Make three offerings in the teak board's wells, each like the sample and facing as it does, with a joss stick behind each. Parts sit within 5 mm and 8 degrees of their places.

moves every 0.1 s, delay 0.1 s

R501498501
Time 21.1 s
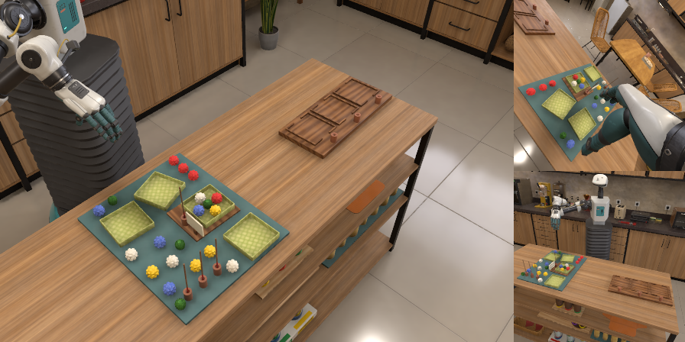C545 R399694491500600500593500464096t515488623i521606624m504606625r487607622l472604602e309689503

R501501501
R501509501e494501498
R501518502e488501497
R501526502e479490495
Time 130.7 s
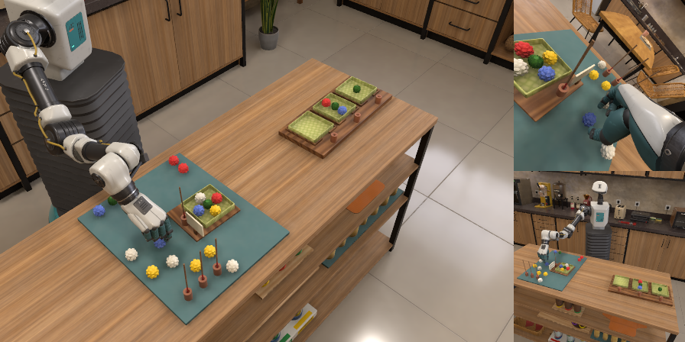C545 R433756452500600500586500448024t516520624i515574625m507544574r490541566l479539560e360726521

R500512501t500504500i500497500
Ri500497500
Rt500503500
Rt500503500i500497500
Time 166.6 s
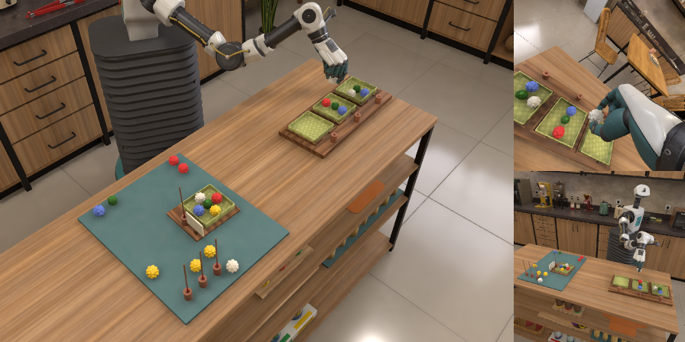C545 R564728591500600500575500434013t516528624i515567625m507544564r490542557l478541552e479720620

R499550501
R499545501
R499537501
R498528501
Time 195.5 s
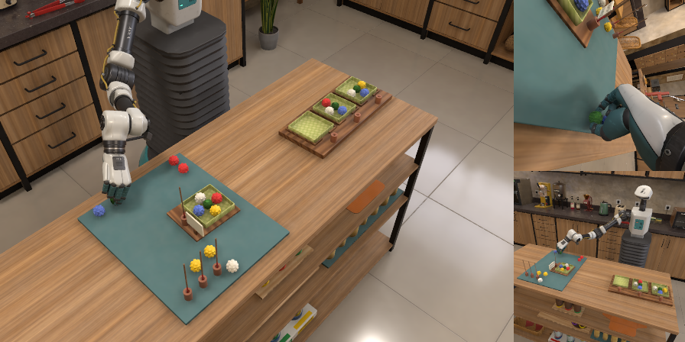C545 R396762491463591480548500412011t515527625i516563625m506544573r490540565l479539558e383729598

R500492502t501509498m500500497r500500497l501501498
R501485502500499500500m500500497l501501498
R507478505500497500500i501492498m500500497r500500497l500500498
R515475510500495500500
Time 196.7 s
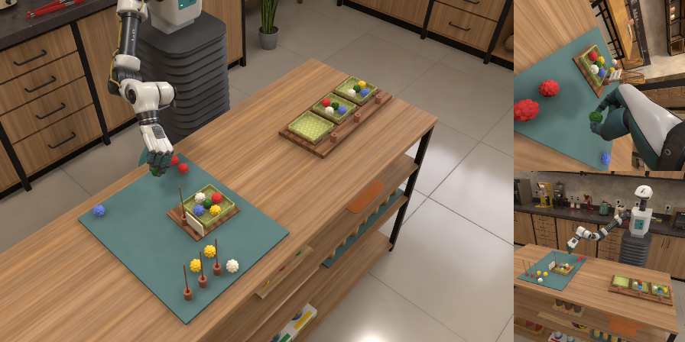C545 R428748509472590468574500433008t515529624i516561625m507545565r490541558l479541552e388736602

R551491530500485500500
R550493529501485500500
R551493529501484500500
R551493529500484500500
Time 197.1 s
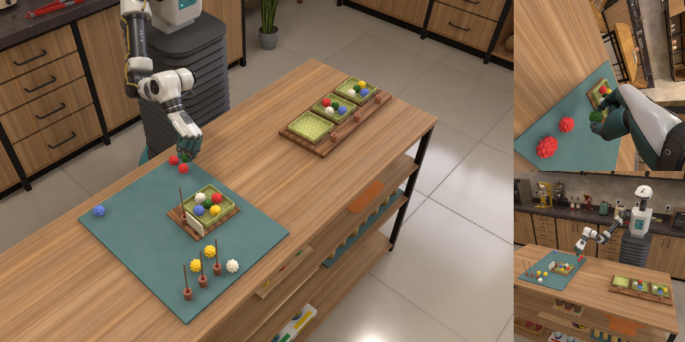C545 R449745520479591463587500451008t515529624i516561625m507545565r490541558l479541552e402740606

R551494529500484499500
R550495530500485499500
R550495529500485500500
R550496529500484500500
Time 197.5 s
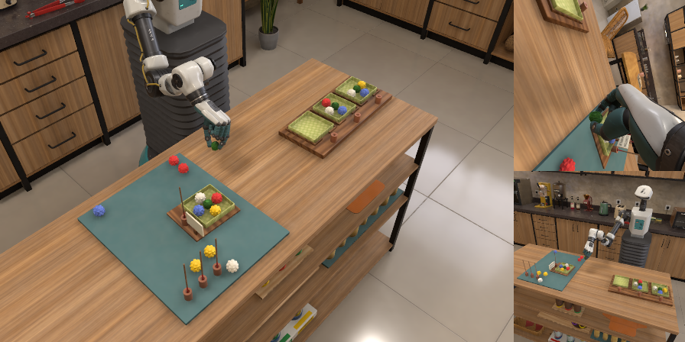C545 R471744532488591459596500472008t515529624i516561625m507545565r490541558l479541552e418742612

R551497529500484500500
R551498530500484500500
R551499529500485500500
R551499529500485499500
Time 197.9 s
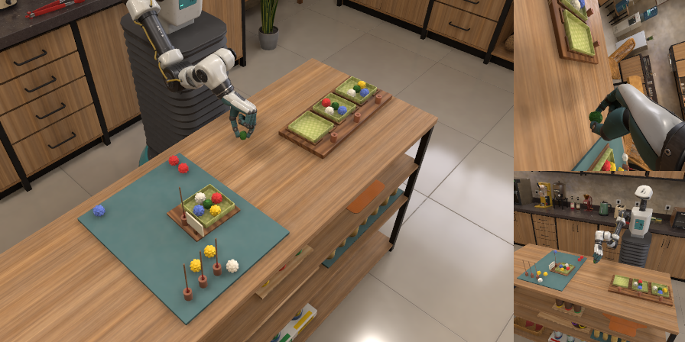C545 R493743543497591458600500494008t515529624i516561625m507545565r490541558l479541552e434739619

R550499529500485499500
R549500528500484500500
R551500529500484500500
R550501528500485500500
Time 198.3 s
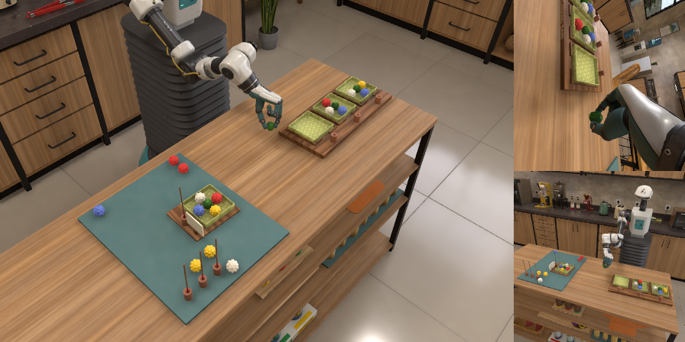C545 R514744555507591458599500516008t515529624i516561625m507545565r490541558l479541552e447734625

R550502529500485500500
R549503528500485499500
R545506526500486499500
R538511522500488499500
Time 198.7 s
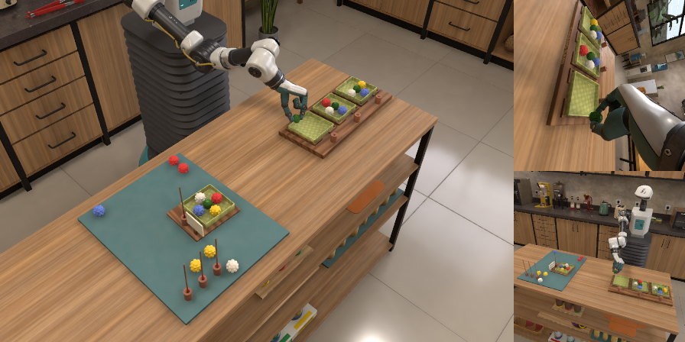C545 R536745566516591461593500538008t515529624i516561625m507545565r490541558l479541552e457724629

R524518514500492499500
R510523506
R501521502
R499515502500500500500
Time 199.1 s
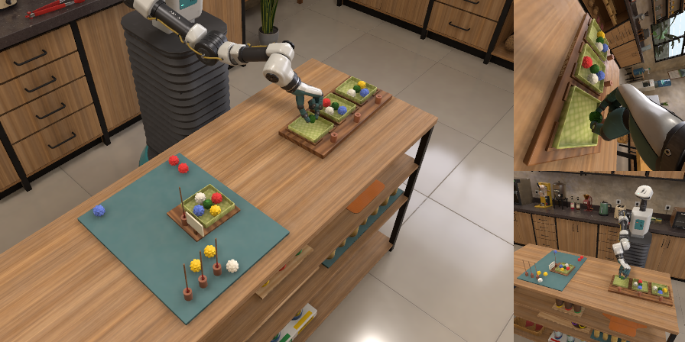C545 R547752572521591463588500548008t515529624i516561625m507545565r490541558l479541552e461718629

R499508501
R500504501
hold
hold
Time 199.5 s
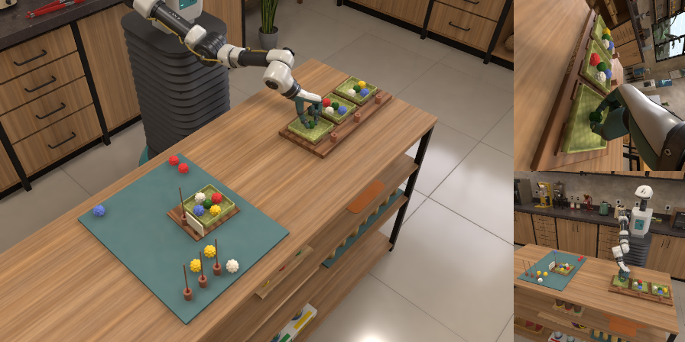C545 R547758572521591464588500548008t515529624i516561625m507545565r490541558l479541552e460720630

hold
R499498502
Rt501506499i500495499
R499499502t500502500i500498500
R499499501t500499500i500501500
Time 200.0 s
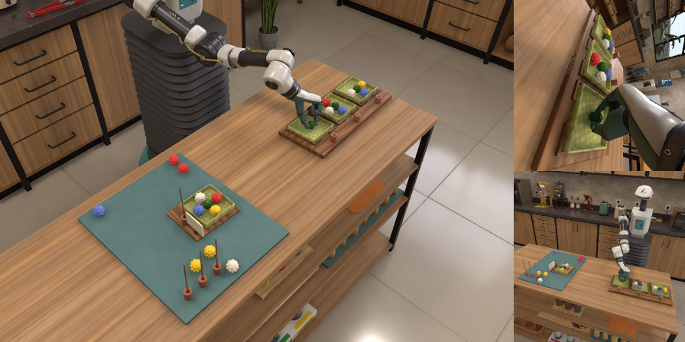C545 R547758572521591464588500548008t515530624i516561626m507545565r490541558l479541552e460720630

Rt500497500i500503500
Rt500495500i500505500
R500494501t500487499i500514499m500498503r500499504l500498502
R499489501t500491500m500499505l501498503
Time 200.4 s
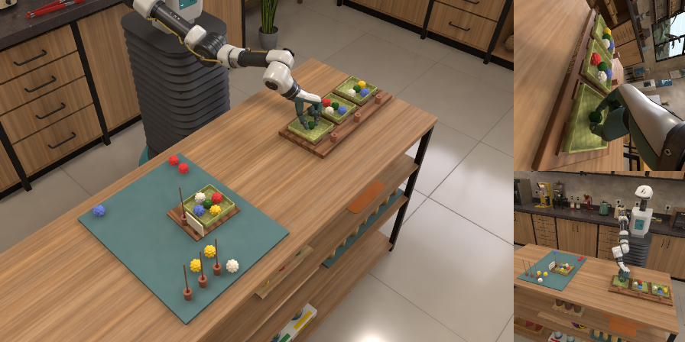C545 R547758572521591464588500548013t515526625i515565626m507545565r490541558l479541552e460720630

R497480501i500508500m500500506l500499505
R492474499m500500506r500500502l500500504
R477474493502501501500r500500502
R461481487504502502500r500500502l500500502
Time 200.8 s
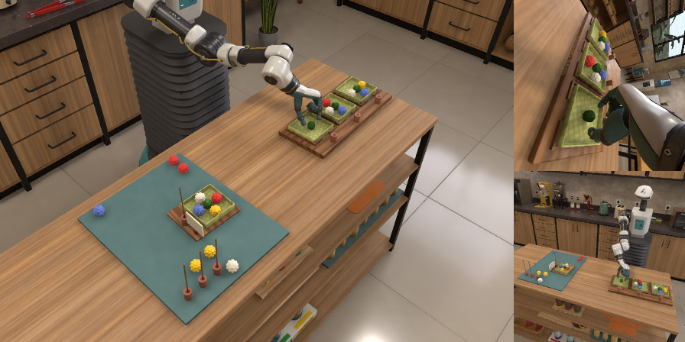C545 R545751572521591463588500548028t515517625i515577626m507544572r490540562l479539557e460720629

R451488484505502503500r500500502
R447490483505502503500r500500502
R447491483506503503500r500500502
R447492482506503503500
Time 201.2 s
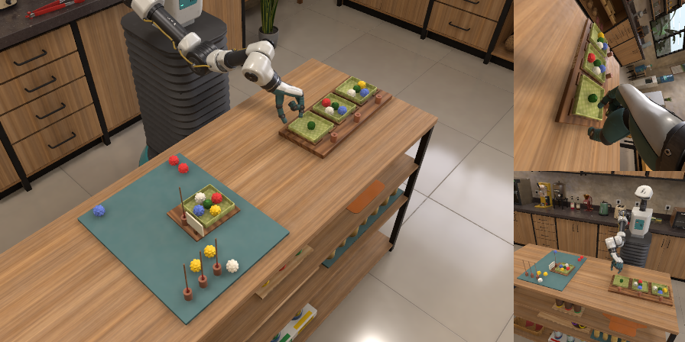C545 R527745565517593468589499546028t515517625i515577626m507543574r490540565l478539559e452727624

R446493481506502504500
R446495482506502504500m500500501
R446495482505502503500
R446497482506503503500
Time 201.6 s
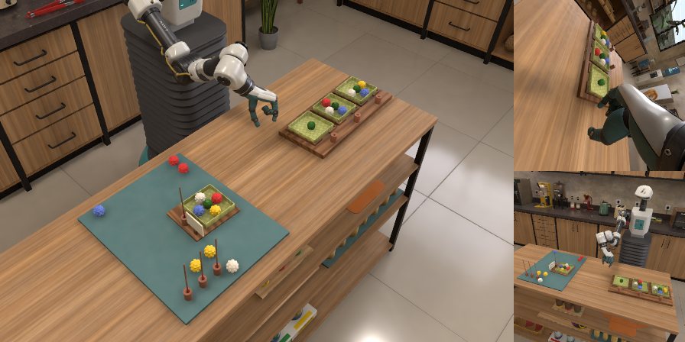C545 R505743558512596475590500543028t515517625i515577626m507543574r490540566l478539559e439731614

R446498482506503503500
R446499482506502502500
R447500482505502502500
R446502482505503503500
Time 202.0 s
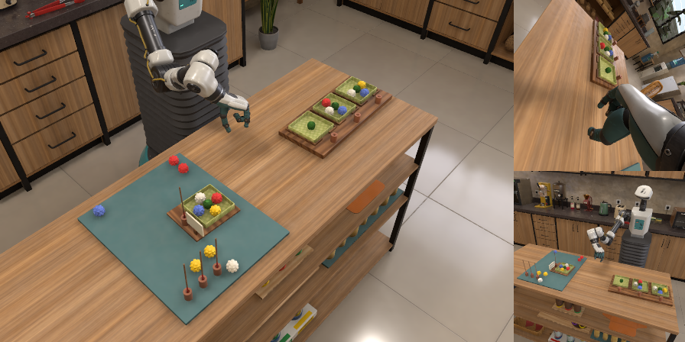C545 R482743550508598483592500539028t515517625i515577626m507543574r490540566l478539559e421733604

R447504482506503503500
R447505482506502502500
R447505482506502502500
R448506483505502502500
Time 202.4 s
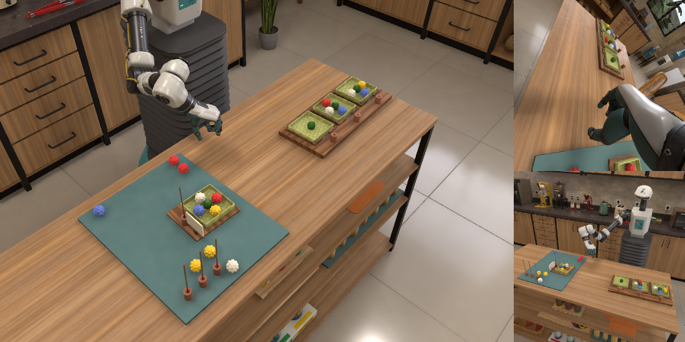C545 R460745542504599491593500536028t515517625i515577626m507543574r490540566l478539559e401730598

R452506484505502502500
R457507486504502502500
R469509491503502501500
R479510495502501501500
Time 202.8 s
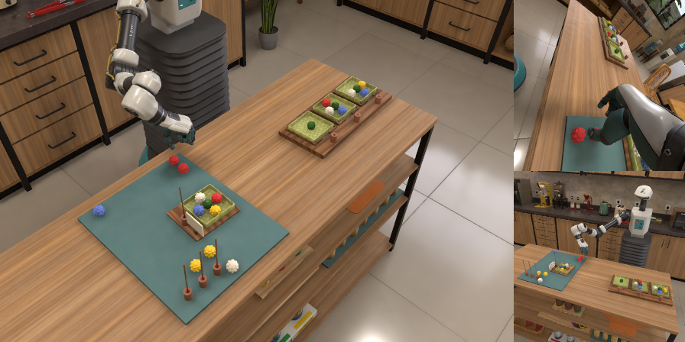C545 R439748535501600498594500533028t515517625i515577626m507543574r490540566l478539559e388724594

R489508498
R495505499
hold
hold
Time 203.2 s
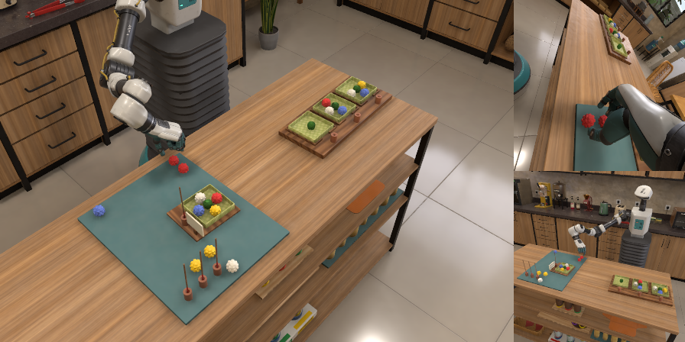C545 R433753533501600500595500533028t515517625i515577626m507543574r490540566l478539559e385724594

hold
R500512502500501501500t500506500i500495500
R501525502
R501524502t500505500i500494500
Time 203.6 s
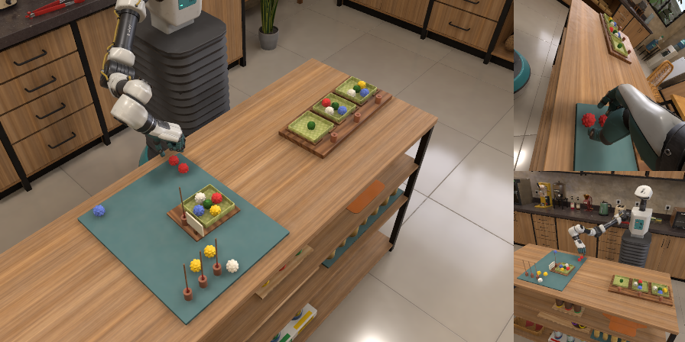C545 R433754533500600500595500532026t515518625i515576626m507543574r490540566l478539559e385724595

R500512501t500505500i500494500
Rt500505500i500494500
R500499502t500505500i500494500
Rt500501499i500498499
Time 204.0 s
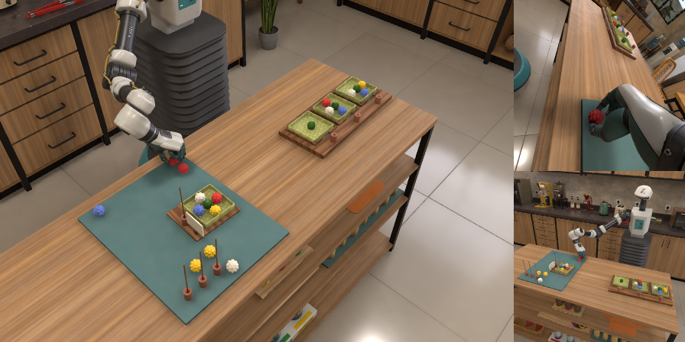C545 R434762533500600500595500532015t515525625i515568626m507543574r490540566l478539559e386727596

Rt500505498i500494498m500500499r500500499
Rt501508498i501492498m500500497r500500497l501500497
hold
R500497502t500507499m500500497r500500497
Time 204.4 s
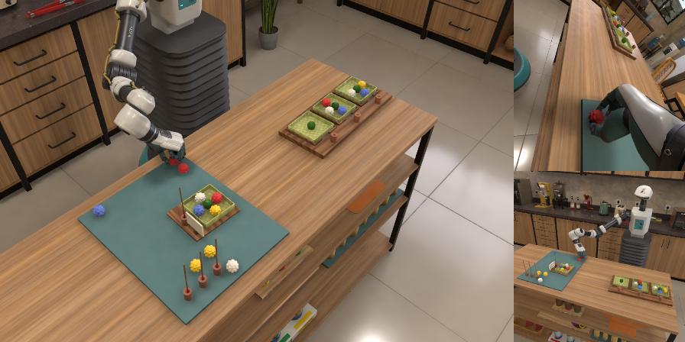C545 R434762533500600500595500532014t515526624i515566625m507543573r490540564l479539558e386727596

R500492502m500500497r500500497l500500498
R501486502m500500497l500500498
R506478501m500500497r500500497l500501498
R514473501500502500500
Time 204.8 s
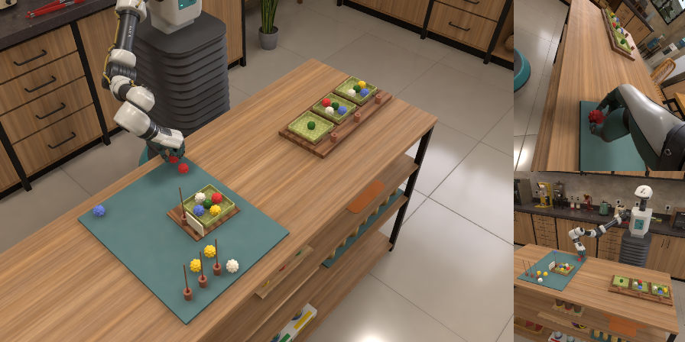C545 R434759533500600500595500532013t515526624i516566625m507543569r490540561l479539555e385726596

R529473500500503500500m500500497r500501498l500501498
R543478500500504500500
R552482500500505500500
R555485499500506500500m500501498r499501499l500501499
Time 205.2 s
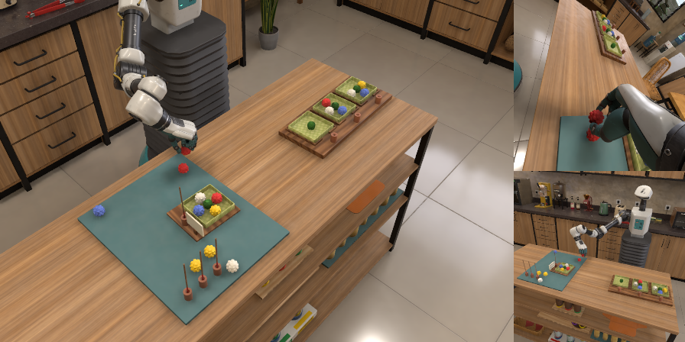C545 R447749533500600500596500527013t515526624i515566625m507544566r491541558l478541553e396724594

R553489499500506500500
R550492500499506499500
R539495501499504500500
R529497501499503500500
